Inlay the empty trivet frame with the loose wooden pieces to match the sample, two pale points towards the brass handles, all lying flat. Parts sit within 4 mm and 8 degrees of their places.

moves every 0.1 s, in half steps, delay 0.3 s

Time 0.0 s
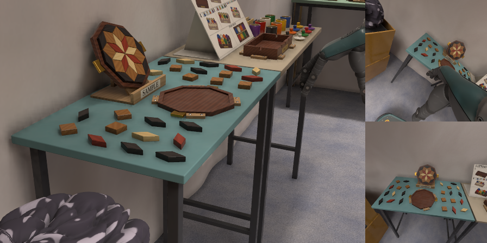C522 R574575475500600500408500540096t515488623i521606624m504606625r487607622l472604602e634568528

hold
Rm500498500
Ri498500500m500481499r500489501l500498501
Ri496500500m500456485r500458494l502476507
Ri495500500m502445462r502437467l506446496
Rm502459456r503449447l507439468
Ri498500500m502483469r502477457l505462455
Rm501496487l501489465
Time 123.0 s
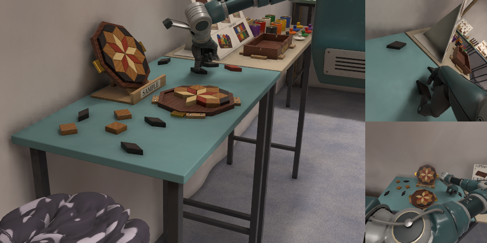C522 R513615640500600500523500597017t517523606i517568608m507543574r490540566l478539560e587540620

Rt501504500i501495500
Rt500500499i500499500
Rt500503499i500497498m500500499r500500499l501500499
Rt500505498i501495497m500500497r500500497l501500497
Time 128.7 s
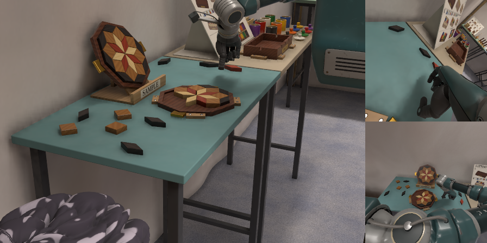C522 R532607624498600493513507599025t517520606i516574607m507543574r490540565l479539559e609536621

R536514577507508500500
R527514560505506499500
R520512542505504499500
R510506522
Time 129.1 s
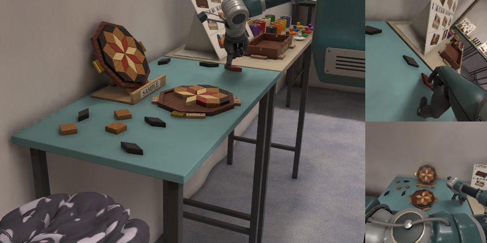C522 R541610644499600499519501598025t517520606i516575607m507544574r490540566l479539560e617537620

hold
hold
hold
hold
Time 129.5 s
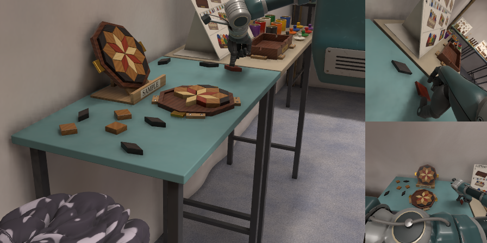C522 R543612649500600500520500598025t517520606i516575607m507544574r490540566l479539560e618538620

R500508496t500502500i500497500
R500516496t500504500i500495500
R502516497
R501510498i500495500
Rt501503500i501495500
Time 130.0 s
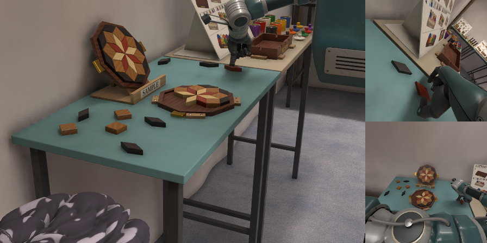C522 R543614649500600501521499598022t517521606i517572607m507544574r490540566l479539560e617538620

Ri501495500
Rt500503500i500495500
Rt500503500i500495500
Rt500503500i500495500
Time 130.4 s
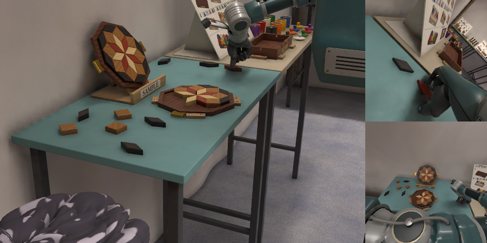C522 R543615649500600501520499598015t517525606i517567607m507544574r490540566l479539560e617538620

Rt500500499i500499499
Rt500503498i501497498m500500498r500500498l500500499
R502496497t500505498i501495497m500500497r500500497l501500497
R502476497t500505498i501494497m500500497
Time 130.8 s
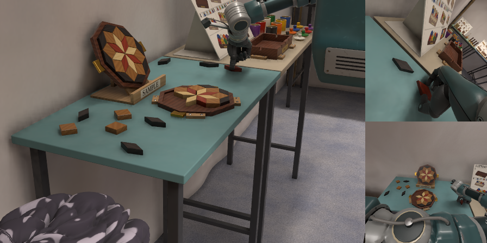C522 R543615649500600501520499598012t517526607i518563608m507544574r490540566l479539560e617538620

R500456493t500506498i501492497m500500497r500500497l501501497
R487460474500492500500m500500497r500500497l501501497
R474474450499484502500t500506497m500500497
R458484425500476500500m500500497r500500497l500500498
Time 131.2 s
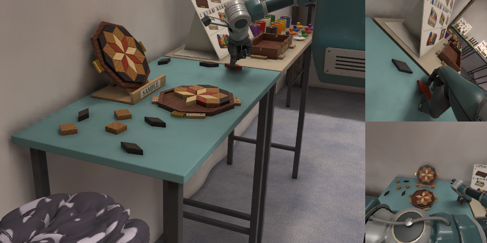C522 R543609648499600501520499598012t518527607i518564608m507544570r490540562l479540556e618538620

R450484408500470500500e473494507
R447488400500466500500m500500497r500501497l500500498e463492508
R448490398499466502500
R448494398499466502500m500500497l500501498
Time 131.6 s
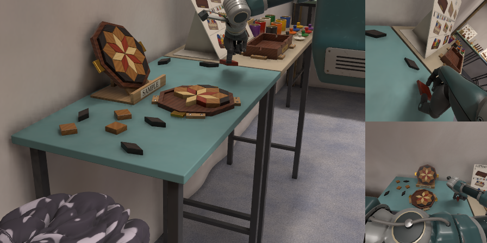C522 R535606634499600500504500600012t518527607i518564608m507544567r490540559l479540554e615537620

R447494400499466502500
R447494400500466500500m500501498r499501499
R447496400500468500500e430498501
R447498400497468501500e424496495
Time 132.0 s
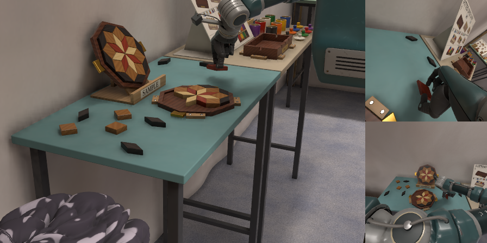C522 R524605613498600500480499598012t518527607i518564608m507544564r490541557l479541552e605537621

R447498400497466501500r500501499l500501499
R447500400499466502500
R447502400500466500500
R452506405500468500500e420506479
